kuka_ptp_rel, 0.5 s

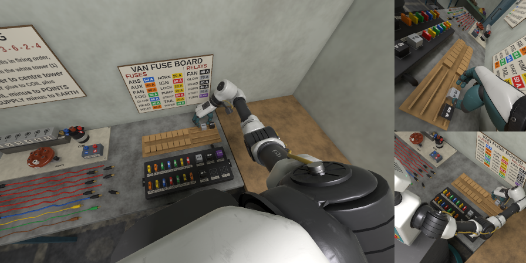R joints 33 26 47 -122 88 81, 504 -278 65, 0 0 -100, 20 98 0, 35, tips 15 22 124, 24 72 126, 6 71 125, -10 40 66, -22 39 60. Torso joints 448. Base. Head -25 55. Camera 57 -35 720, 52 -24 -82, -42 -91 0

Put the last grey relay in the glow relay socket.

PTP_REL {A1 -0.28, A2 -0.38, A3 -2.83, A4 -0.01, A5 -2.55, A6 -2.30}
